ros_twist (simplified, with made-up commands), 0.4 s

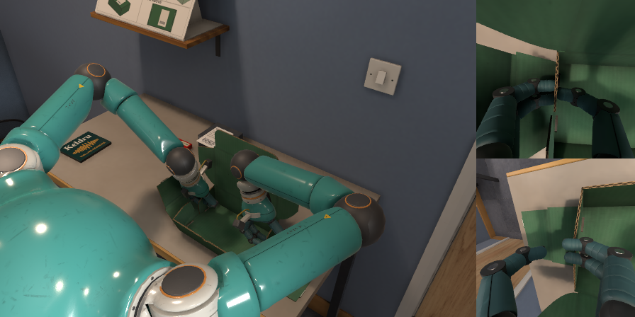R 446 -144 81, 1 -32 -95, 0 95 -32, 22, tips 0 -21 129, 12 17 128, -12 20 130. L 502 119 36, 40 5 -92, 0 -100 -5, 0, tips 0 8 129, 12 -7 130, -12 -6 130. Base. Camera -147 -479 871, 64 47 -61, 60 -80 2

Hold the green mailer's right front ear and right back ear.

right_twist: {linear: {x: 0.055, y: 0.005, z: -0.039}, angular: {x: 0.00, y: 0.00, z: 0.00}}
right_gripper: {position: 0.026}
right_thumb: {thumb_x: 0.000, thumb_y: 0.000, thumb_z: 0.000}
right_index: {index_x: 0.000, index_y: 0.007, index_z: 0.004}
right_middle: {middle_x: 0.000, middle_y: 0.000, middle_z: 0.000}
left_twist: {linear: {x: 0.000, y: 0.000, z: 0.000}, angular: {x: 0.00, y: 0.00, z: 0.00}}
left_gripper: {position: 0.000}
left_thumb: {thumb_x: 0.000, thumb_y: 0.002, thumb_z: 0.004}
left_index: {index_x: 0.000, index_y: -0.002, index_z: 0.003}
left_middle: {middle_x: 0.000, middle_y: 0.003, middle_z: -0.003}
cmd_vel: {linear: {x: 0.000, y: 0.000}, angular: {z: 0.000}}
